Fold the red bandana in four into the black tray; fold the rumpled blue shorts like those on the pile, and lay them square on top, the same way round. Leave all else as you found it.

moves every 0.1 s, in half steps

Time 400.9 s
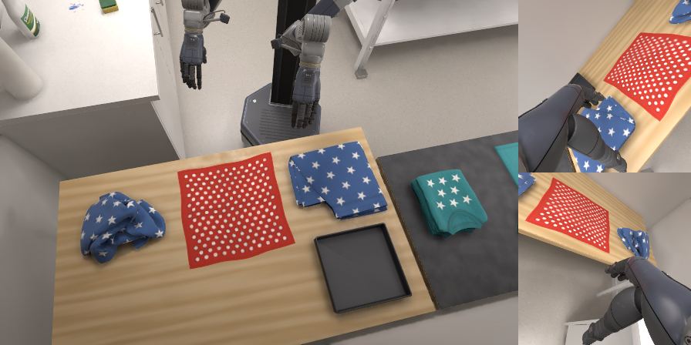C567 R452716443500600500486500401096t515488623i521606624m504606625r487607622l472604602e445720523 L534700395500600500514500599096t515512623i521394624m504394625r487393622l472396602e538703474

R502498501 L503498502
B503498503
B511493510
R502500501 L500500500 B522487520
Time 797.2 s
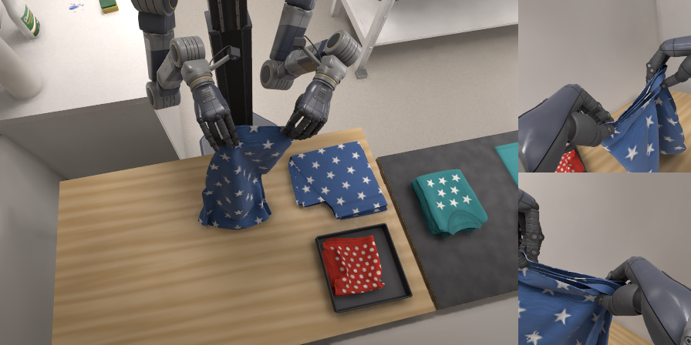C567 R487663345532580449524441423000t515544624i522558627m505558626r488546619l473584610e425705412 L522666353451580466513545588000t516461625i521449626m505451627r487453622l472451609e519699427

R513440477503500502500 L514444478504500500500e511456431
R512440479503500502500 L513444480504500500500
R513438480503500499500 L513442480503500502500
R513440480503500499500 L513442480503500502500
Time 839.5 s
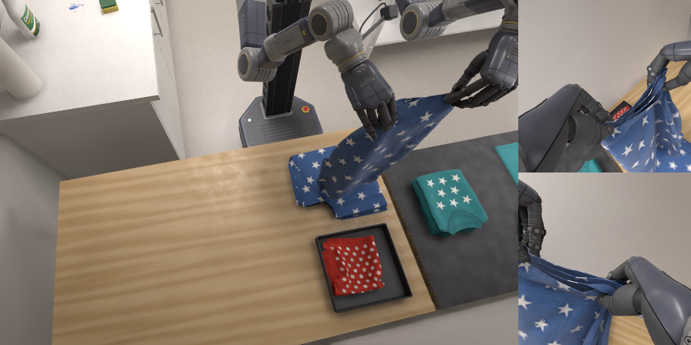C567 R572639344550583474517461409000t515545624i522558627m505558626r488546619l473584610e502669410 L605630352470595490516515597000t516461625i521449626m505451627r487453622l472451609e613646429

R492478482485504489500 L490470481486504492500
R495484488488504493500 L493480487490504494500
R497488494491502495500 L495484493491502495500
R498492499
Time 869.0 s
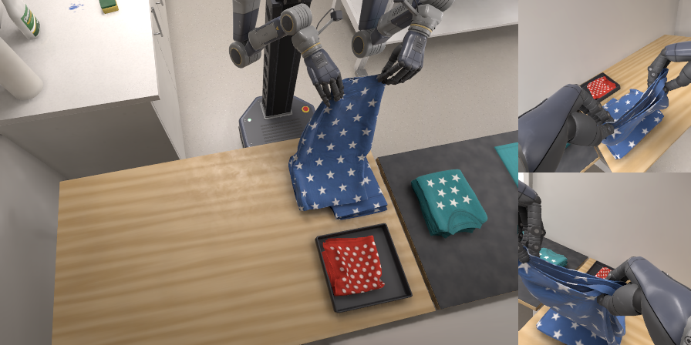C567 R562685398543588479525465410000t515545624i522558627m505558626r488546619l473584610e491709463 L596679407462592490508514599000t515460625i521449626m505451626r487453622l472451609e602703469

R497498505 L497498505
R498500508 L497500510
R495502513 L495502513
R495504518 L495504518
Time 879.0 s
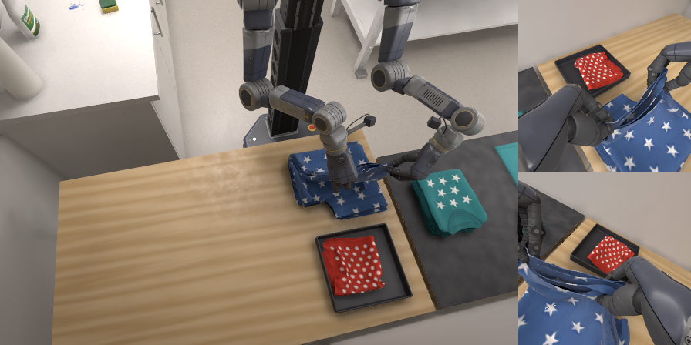C567 R572718345524596511524505403000t515545624i522558627m505558626r488546619l473584610e502704412 L607716351444579524513479597000t516460624i521448626m505450627r487453622l472451609e612700429

R494458527492498498500 L493456528492500498500
R493460528492498498500 L492458530492500498500
R493460528493498496500 L492460530492500498500
R492462530493498496500 L491460532494498499500
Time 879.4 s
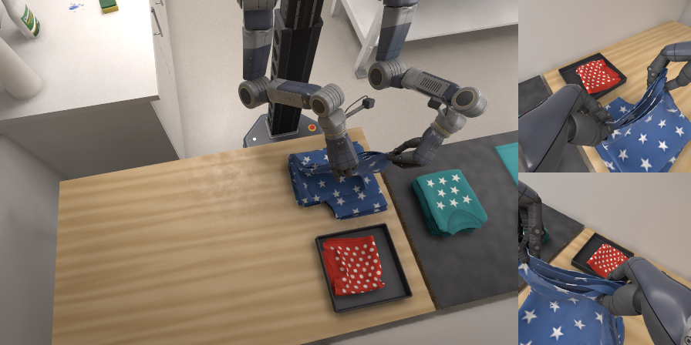C567 R571709351526596505525498403000t515545624i522558627m505558626r488546619l473584610e501705415 L606707357446582519512486598000t516460624i521448626m505451627r487453622l472451609e611702433

R491464532492498498500 L492460535495498497500
R491464532492500498500 L491462536493500496500
R491464532495500497500 L491464536493500496500
R491466536495498497500 L491464536494500499500
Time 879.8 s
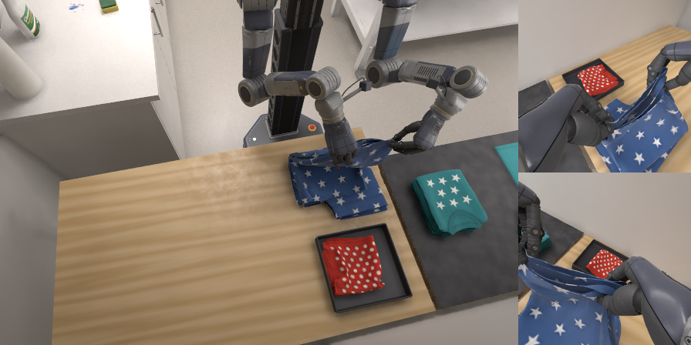C567 R569701357528596500525492404000t515545624i522558627m505558626r488546619l473584610e501706418 L604699364448584514511490599000t516460624i521448626m505451627r487453622l472451609e610703436

R491466536495498497500 L491464536494500499500
R490468538495498497500 L492466539497500498500
R492470539494498499500 L491470541497498498500
R493474542 L490474542495498497500
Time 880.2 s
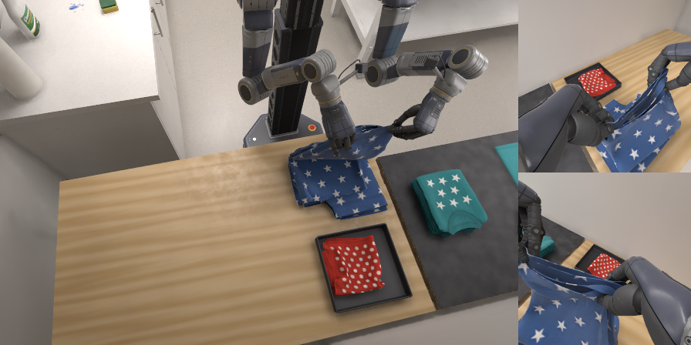C567 R567695365530595496526487404000t515545624i522558627m505558626r488546619l473584610e501707421 L602691372449585510510494599000t516460624i521448626m505451626r487453622l472451609e609704438

R489478544497500498500 L488476546
R488484546 L490482547498500499500
R490490547498498499500 L489490549497500501500
R489500549 L489502549e502514538
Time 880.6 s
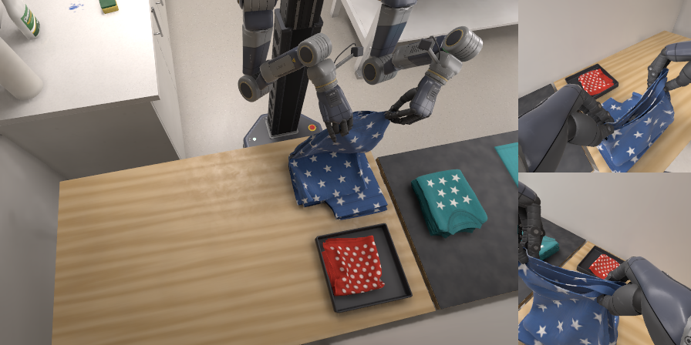C567 R565691374531595494527485405000t515545624i522557627m505558626r488546619l473584610e500709426 L600688382450586507509497600000t515460624i521448626m505451626r487453622l472451609e608706442

R488508546 L490510547
R491514541 L491514541
R493514533499500502500 L493514533
R493512524 L493512524
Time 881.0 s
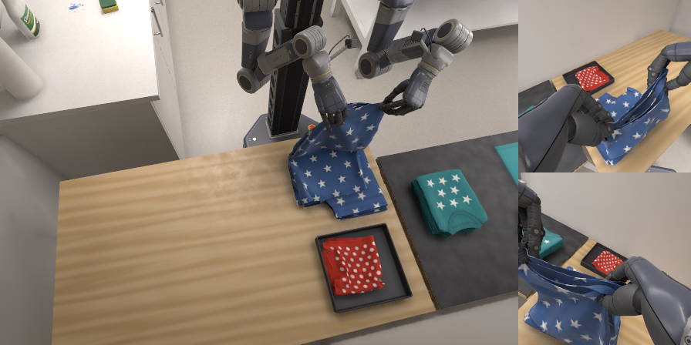C567 R563694383531595494527485405000t515545624i522558627m505558626r488546619l473584610e499711437 L598691391449586507509497600000t515460624i521448626m505451626r487453622l472451609e607709451

R496508516 L496508516
L498504508
hold
hold
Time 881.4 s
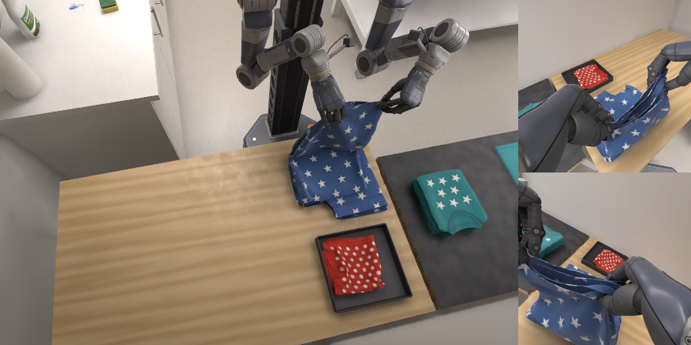C567 R563695385530595494527485405000t515545624i522558627m505558626r488546619l473584610e498711440 L598692393449586507509497600000t515460624i521448626m505451626r487453622l472451609e606710454

hold
hold
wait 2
L498496503
R501496503 L498492503
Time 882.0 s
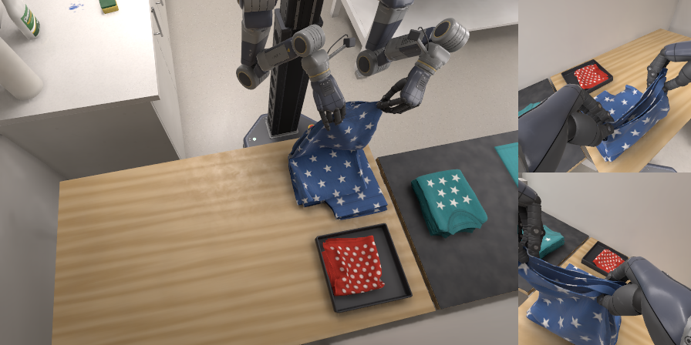C567 R563695385530595494527485405000t515545624i522557627m505558626r488546619l473584610e498711440 L598692393449586507509497600000t515460624i521448626m505451626r487453622l472451609e606710454

R501494503503498499500 L497486505e516498493
R500492504 L499480506502498501500e528496495
R500492504503498499500 L500474509e541496496
R502490505503496499500 L497474514502496501500e551494499
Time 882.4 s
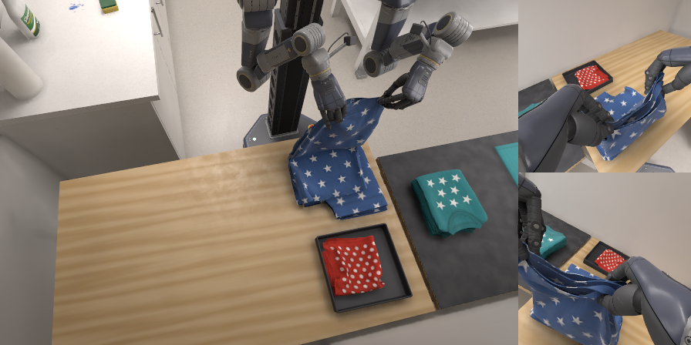C567 R563694385531595497529487405000t515545624i522557627m505558626r488546619l473584610e499710437 L597687394449586508508496600000t516460624i521448626m505451626r487453622l472451609e612709453

R501490507503496499500 L496478519e549494502
R501492510503496499500 L494482522503498499500e543494506
R499496511503498502500 L493492526e529496514
R497498514503500502500 L493500528504500500500e513500521
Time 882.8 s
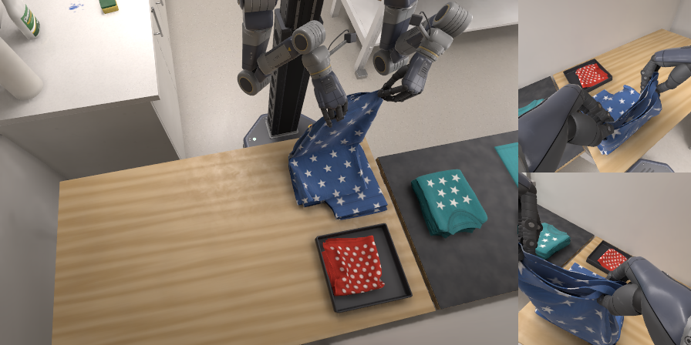C567 R563692387531595499531490405000t515545624i522557627m505558626r488546619l473584610e500710433 L596685399449586508506494600000t516460624i521448626m505451626r487453622l472451609e621708455

R496500516 L492504530e503502523
R496502516503500499500 L493506528502500501500e497504526
R496502516504500500500 L493508528502500501500e494504527
R496504516 L493510526503500502500e490504526
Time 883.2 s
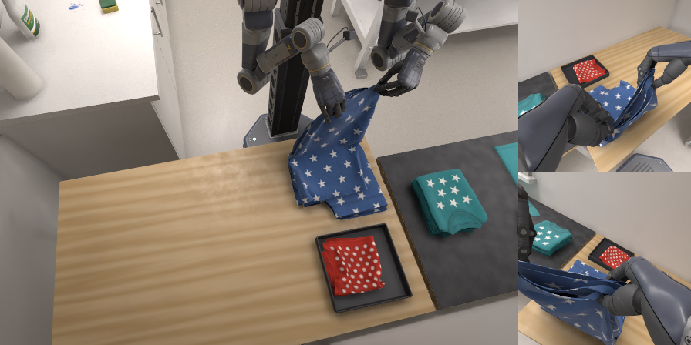C567 R563693390531595501530492405000t515545624i522557627m505558626r488546619l473584610e499710435 L595686404448585510506492599000t516460624i521448626m505451626r487453622l472451609e620709461

R496506511 L496516516e479506525
R497506505 L498520508e469506522
R498508499 L500520496e473504515
R498508495 L502520488
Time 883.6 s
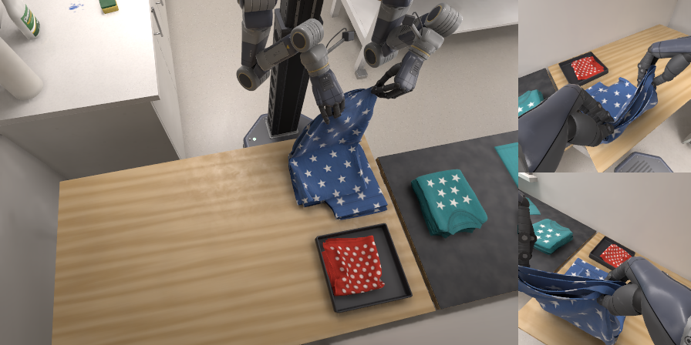C567 R563695391530595502530492405000t515545624i522557627m505558626r488546619l473584610e499711439 L595691405448585511506491599000t516460624i521448626m505451626r487453622l472451609e615710465

R498506492 L503516486
R498504492 L503512486
R498502495 L503508490
R499502497 L501504494
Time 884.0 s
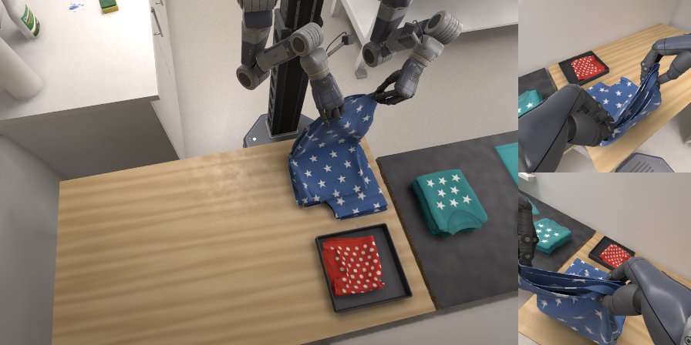C567 R563696389530595502530492405000t515545624i522557627m505558626r488546619l473584610e499711440 L596693402448584511506491599000t516460624i521448626m505451626r487453622l472451609e613710466

hold
L499500502
hold
hold
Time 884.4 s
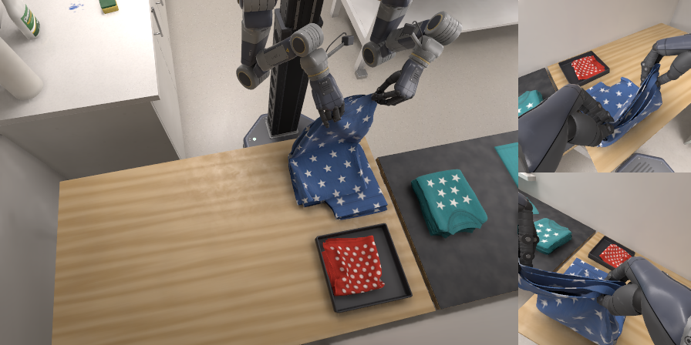C567 R563696389530595502530492405000t515545624i522557627m505558626r488546619l473584610e498711440 L596694402448585511506491599000t516460624i521448626m505451626r487453622l472451609e613710466

hold
R498498499 L502500497
R498500495 L503500490498500499500
R501502489497500501500 L504500481
R502502485 L505502475498500499500
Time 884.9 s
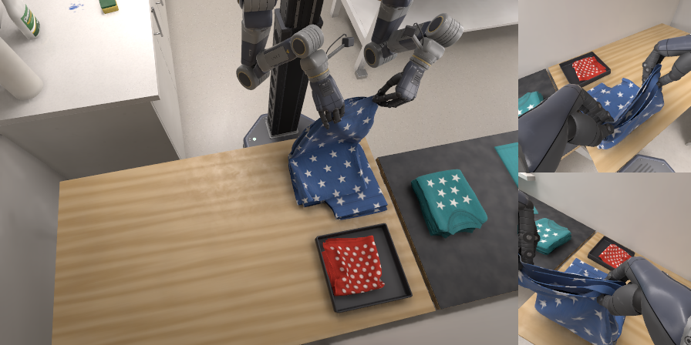C567 R563696387530595501530492405000t515545624i522557627m505558626r488546619l473584610e499711440 L596694399448585511506491599000t516460624i521448626m505451626r487453622l472451609e615710465

R503504479497500501500 L506504469496500500500
R503506474496500500500 L507506463
R504508472496502500500 L508506461
R504510472497502501500 L508508461498502499500
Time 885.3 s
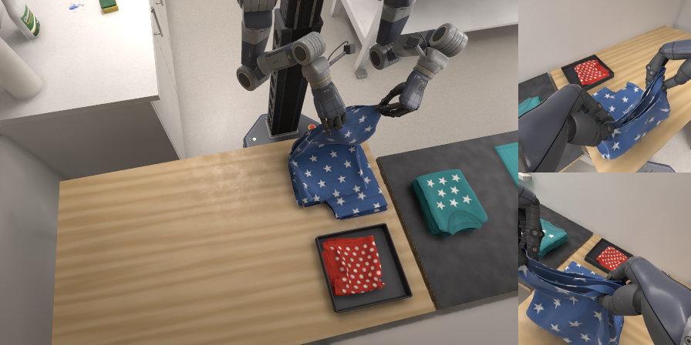C567 R564698381530595499530489405000t515545624i522557627m505558626r488546619l473584610e499711438 L598695391448585509507493600000t516460624i521448626m505451626r487453622l472451609e620709462

R505510471 L508510461
R506510469500502500500 L508510461
R507510467 L508510461500502500500
R507512467502502501500 L510512462
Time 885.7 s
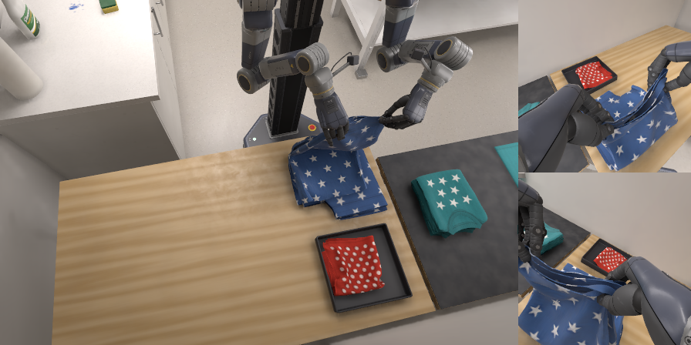C567 R565701374529596498529489405000t515545624i522557627m505558626r488546619l473584610e499710434 L600698382449585510508493599000t516460624i521448626m505451626r487453622l472451609e625707457

R508514465502502501500 L509516464502502501500
R508514465502504501500e497494469 L508518465
R505516466502504501500 L506518464502502501500
R505518466503502502500 L506520464503502502500
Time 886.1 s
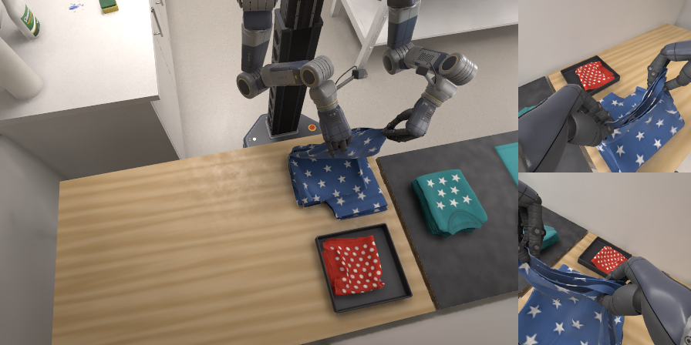C567 R567704366528596500527492404000t515545624i522557627m505558626r488546619l473584610e499709428 L602702373448584513510491599000t516460624i521448626m505451626r487453622l472451609e628705453

R507520467 L508520465503502502500
R508520470503502502500 L508522465503500502500
R505522471503502502500 L507524467503500502500
R506522469504502500500 L506526469503500502500e517488482
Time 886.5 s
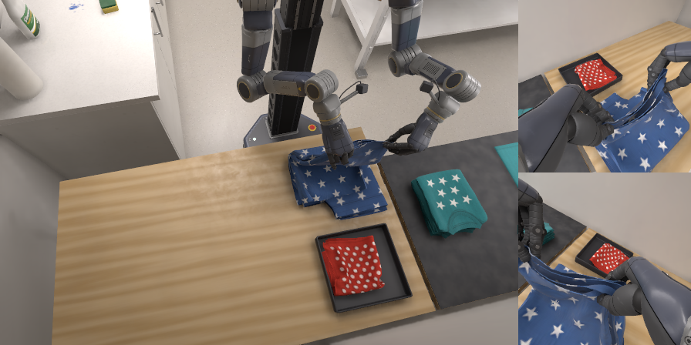C567 R569709359526596502526495404000t515545624i522557627m505558626r488546619l473584610e499708423 L604707365447583516511488599000t516460624i521448626m505451626r487453622l472451609e631703448

R507524472506500501500 L507528472505500503500
R507526472505500503500 L509528471506500501500
R506528473506502501500 L507528472506502501500
R506526473506502501500 L507530472506502501500
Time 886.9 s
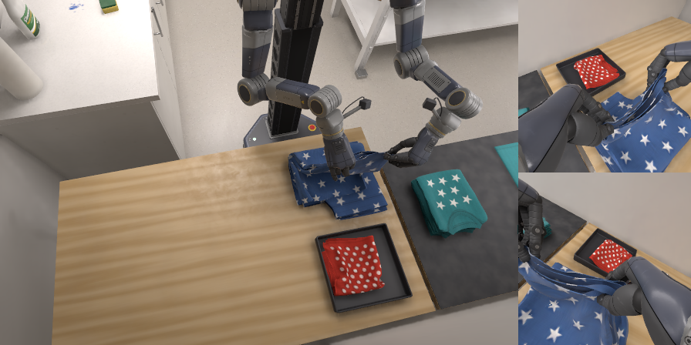C567 R571716352525597507525500403000t515545624i522557627m505558626r488546619l473584610e500707419 L606713359445581521513483598000t516460624i521448626m505451627r487453622l472451609e634700444

R505528475508500502500 L506532473506500501500
R505530475508500502500 L505532475508500502500
R504530477510502503500 L505532475508500502500
R506530478510502503500 L505532475510500503500
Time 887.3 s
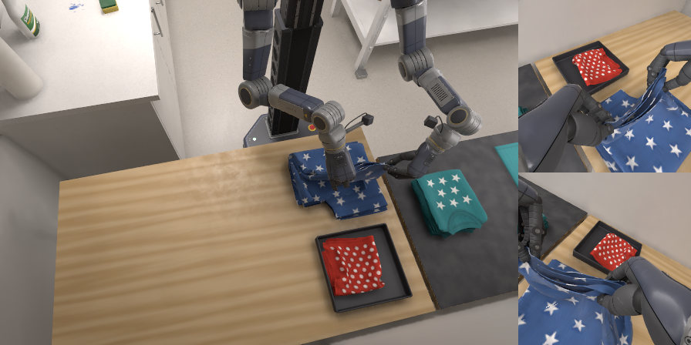C567 R572722347523596513525506403000t515545624i522557627m505558626r488546619l473584610e501705414 L607720353444579526514478597000t516460624i521448626m505450627r487453622l472451609e635698439

R505532480510502503500 L506534478510500503500
R505534480510500503500 L506536478510500503500
R505534480510500503500 L505536480510500503500
R504534481510502503500 L504536481510500503500
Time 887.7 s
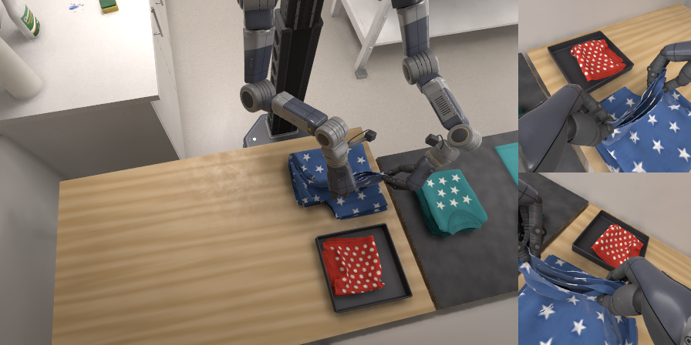C567 R573730342521596521524516404000t515545624i522557627m505558626r488546619l473584610e503702409 L609729348442574533515470594000t516460624i521448626m505450627r487453622l472451609e636694432

R502530485510502503500 L504532484511500501500
R501524489508500502500 L502526488509500500500
R501518494506500501500 L500518491506500501500
R499512497504500500500 L500512496503500502500
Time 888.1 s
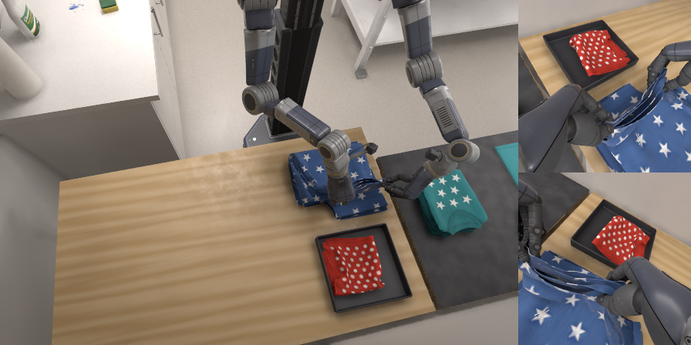C567 R574736339519594527523522405000t515545624i522557627m505558626r488546619l473584610e505701406 L609735345441571538516464592000t516460624i521448626m505450627r487453622l472451609e635690426

R498504499 L500504500
hold
hold
L499500502
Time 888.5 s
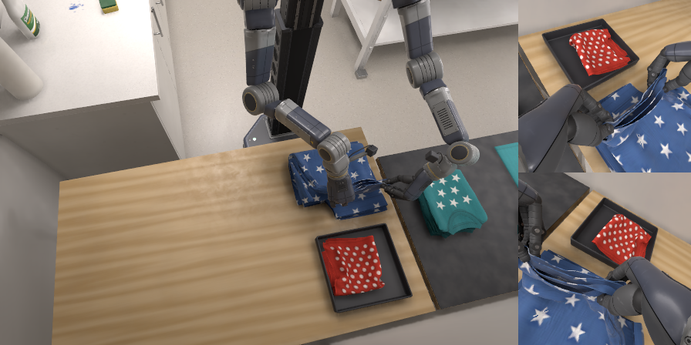C567 R574737339519594528523523406000t515545624i522557627m505558626r488546619l473584610e505700405 L610736344440571538516464592000t516460624i521448626m505450627r487453622l472451609e635690426

L499500502
hold
R499498502 L498496503
R500494504 L499492506
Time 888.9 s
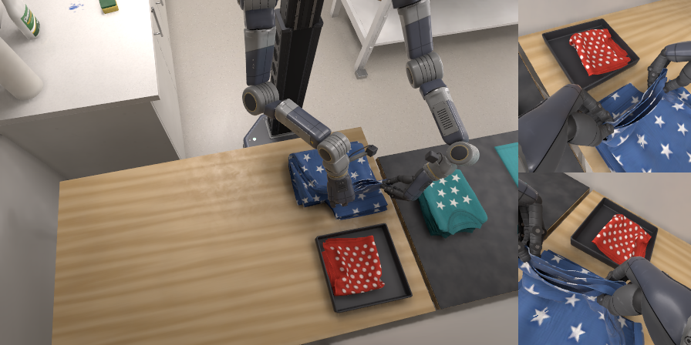C567 R574737339519594528523523406000t515545624i522557627m505558626r488546619l473584610e505700405 L609736344440571538516464592000t516460624i521448626m505450627r487453622l472451609e635690426

R498486508498500499500 L498486508498500499500
R496478511494500499500 L496478511495500497500
R495472513492500498500 L496472516490500497500
R495466518490500497500 L494464522490500497500
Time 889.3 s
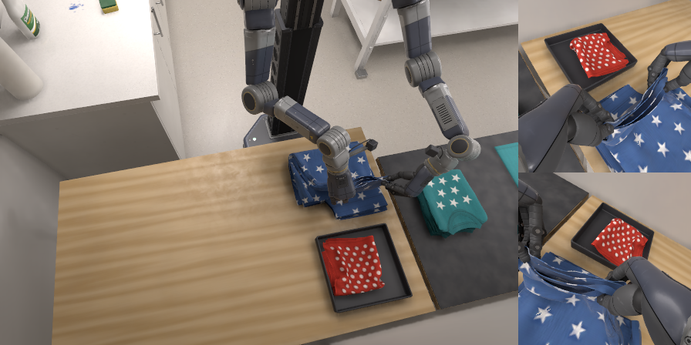C567 R574733340520595524523520405000t515545624i522557627m505558626r488546619l473584610e504701407 L609732346441573535515467593000t516460624i521448626m505450627r487453622l472451609e636692429

R494462522489500496500 L493458524490500497500
R493460524489500496500 L493456526490500497500e506512526
R493462524490498497500 L493458526490500497500
R493462524490498497500 L492460527490500497500
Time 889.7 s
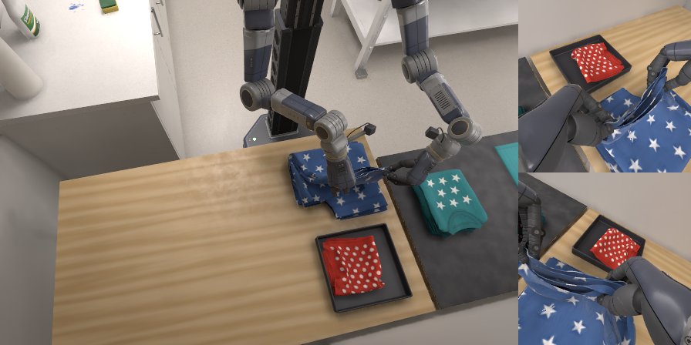C567 R573725345522596517524511404000t515545624i522557627m505558626r488546619l473584610e502704412 L608723351443577529514474596000t516460624i521448626m505450627r487453622l472451609e636696436

R493462526490498497500 L492460527490500497500
R492464527490498497500e489506512 L492460527492498498500
R493464526493498496500 L491460529492498498500
R493464526495500497500 L492460530493498496500
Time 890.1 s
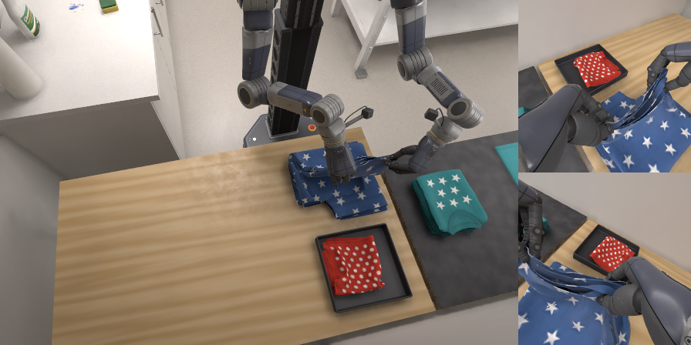C567 R571717350525596510525504403000t515545624i522558627m505558626r488546619l473584610e500706415 L606714356445580523512481597000t516460624i521448626m505451627r487453622l472451609e635699442

R493464528495498497500 L492462530495498497500
R493464528493498496500 L492464530495498497500
R492464530493498496500 L492464530495498497500
R492464530495496497500 L491462532495498497500
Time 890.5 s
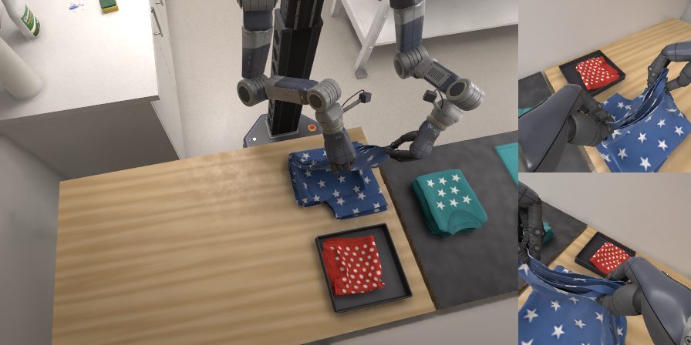C567 R570709355527596506526498403000t515545624i522557627m505558626r488546619l473584610e500707419 L605707362447583518510485598000t516460624i521448626m505451626r487453622l472451609e634701445

R492464530495496497500 L491462532495498497500
R491466532495496497500 L492466535495498497500
R491468532497496498500 L492466535495498497500
R491470532497498498500 L492466535495498497500
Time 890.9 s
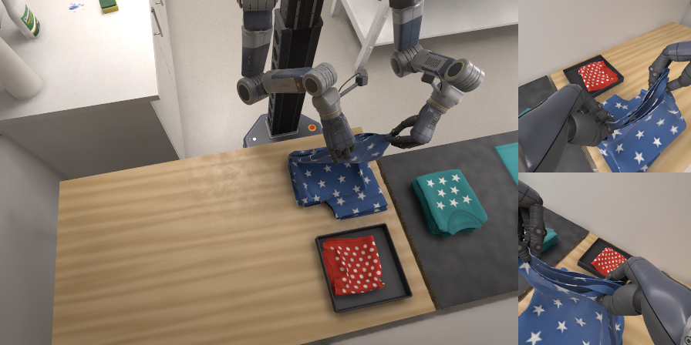C567 R568702362529596503529494404000t515545624i522557627m505558626r488546619l473584610e500707421 L603699369448584514508489599000t515460624i521448626m505451626r487453622l472451609e632703448

R492470535497498498500 L489468535497498498500
R492474535497498498500 L490470538498498499500
R492478535497498498500 L489472540498498499500e502502513
R491482536 L489476540
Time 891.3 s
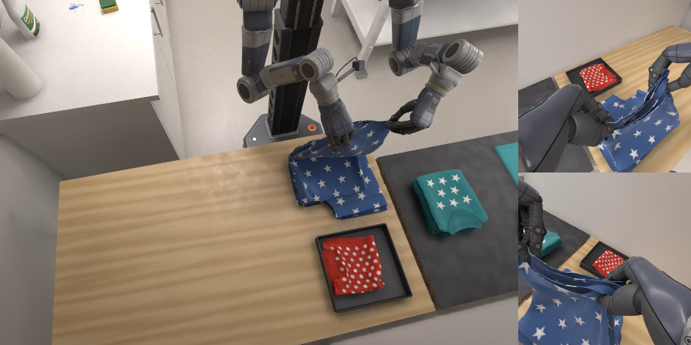C567 R567696369530595500530491405000t515545624i522557627m505558626r488546619l473584610e500708423 L602693377449585510505491599000t515460624i521448626m505451626r487453622l472451609e632703451

R490484538 L490478542
R490488538 L490480542
R493490537 L490482542
R493492537500498500500 L489484544
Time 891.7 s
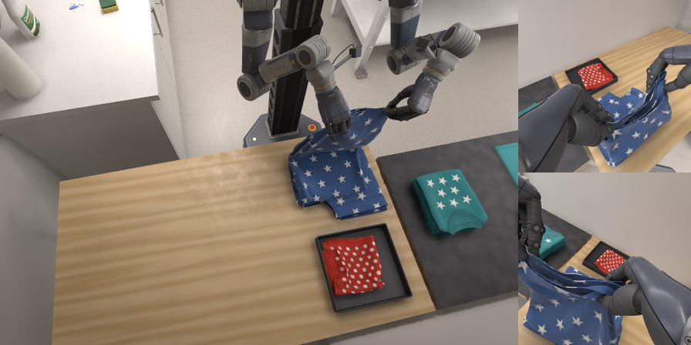C567 R565694377531595500530491405000t515545624i522557627m505558626r488546619l473584610e500709426 L600688386449585510505491599000t515460624i521448626m505451626r487453622l472451609e630704453

R492492539 L488486546
R493494537 L488488546
R494496536 L488492546
R493498533502500501500 L488498546
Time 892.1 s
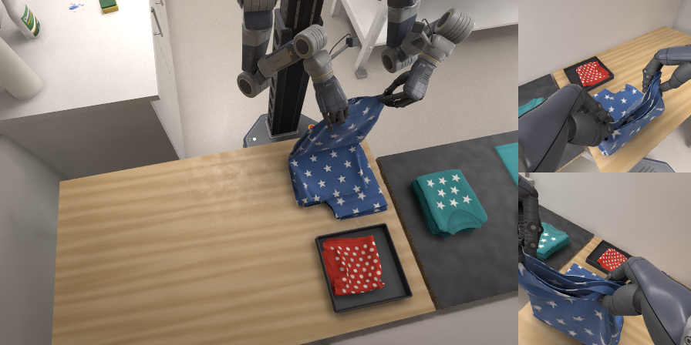C567 R564693384531595500531490405000t515545624i522557627m505558626r488546619l473584610e500710431 L597686396449585510505491599000t515460624i521448626m505451626r487453622l472451609e627706457

R492502530 L488502546
R494504527502500501500 L489508544502500501500
R495506525 L489514540
R496510511502500501500 L495524518503500499500
